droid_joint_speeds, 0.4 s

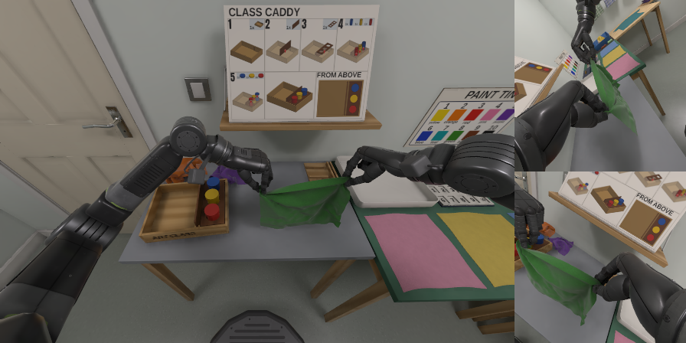R joints 79 83 -67 133 -106 51 -133, 408 -234 280, 14 30 -94, 95 22 21, 0, tips 15 38 125, 24 49 125, 7 49 126, -10 43 56, -22 42 51. L joints 60 28 -46 110 86 -73 -18, 407 -14 248, 2 -26 -97, -8 96 -26, 0, tips 15 -40 126, 24 -50 126, 7 -48 126, -10 -43 56, -22 -42 51. Torso joints 298. Base. Head 0 42. Camera 93 -2 613, 72 0 -70, 0 -100 0

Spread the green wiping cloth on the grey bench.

[-0.02, 0.00, -0.01, 0.01, -0.04, -0.02, 0.03, 1.00, 0.000, 0.000, 0.000, 0.000, 0.000, 0.000, 0.000, 0.000, 0.000, 0.000, 0.000, 0.000, 0.000, 0.000, 0.000, -0.03, 0.02, 0.00, 0.05, -0.05, 0.03, 0.03, 1.00, 0.000, 0.000, 0.000, 0.000, 0.000, 0.000, 0.000, 0.000, 0.000, 0.000, 0.000, 0.000, 0.000, 0.000, 0.000, 0.000, 0.000, 0.000, 0.000, 0.00, 0.00]
